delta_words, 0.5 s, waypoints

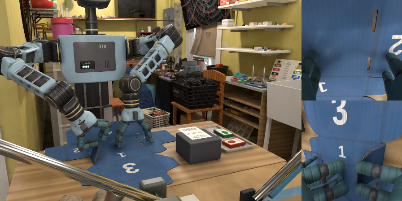R -168 355 818, 51 83 21, -77 56 -31, 13, tips 19 -17 107, 19 12 102, -19 12 102, -19 -12 103. L -68 393 933, 5 99 -12, 93 0 37, 112, tips 18 64 131, 19 -65 131, -19 -64 131, -19 64 131. Base. Camera 1290, 0 24 97, 100 1 0

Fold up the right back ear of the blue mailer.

R right 12 down 13 away 14 tipnear 3 tipleft 3 open 17t500496502i500509506m500508506r500493506 L right 1 down 11 away 1 cw 1 tipright 1 close 14t500489503i500518504m500501500r500500500 B500500500
